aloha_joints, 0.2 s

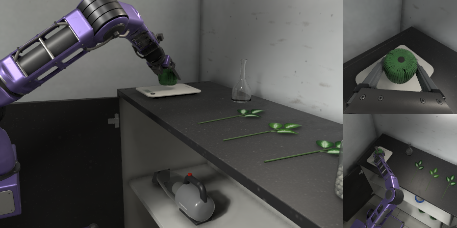R joints 22 54 70 92 94 -23 41, 661 328 486, 60 55 -58, 67 -74 0, 71. Torso joints 9. Camera 117 -851 712, 41 87 -28, 91 -42 0
[0.379, 0.935, 1.218, 1.606, 1.642, -0.396, 0.711, 0.89, 0.009]

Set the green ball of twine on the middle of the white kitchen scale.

[0.358, 0.959, 1.206, 1.569, 1.631, -0.399, 0.705, 0.77, 0.010]
